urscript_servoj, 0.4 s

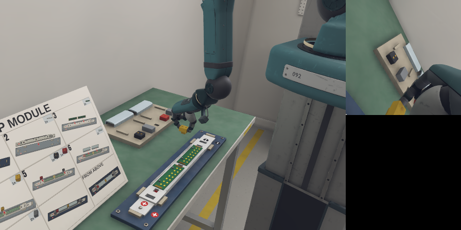R joints 101 72 120 -55 -31, -29 -416 85, -34 -10 -94, 23 -97 2, 13, tips 15 28 124, 15 67 125, 7 45 62. Torso joints 936. Base. Camera 778 182 606, -70 -57 -43, -66 75 9
servoj([1.7700, 1.2611, 2.0992, -0.9632, -0.5496])
rq_move(220)
set_thumb([0.015, 0.028, 0.124])
set_index([0.015, 0.067, 0.125])
set_middle([0.007, 0.045, 0.062])
set_torso([0.936])
set_base([0.000, 0.000, 0.0000])

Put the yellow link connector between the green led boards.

servoj([1.7708, 1.3276, 2.2740, -1.2010, -0.5505])
rq_move(255)
set_thumb([0.016, 0.046, 0.119])
set_index([0.017, 0.049, 0.120])
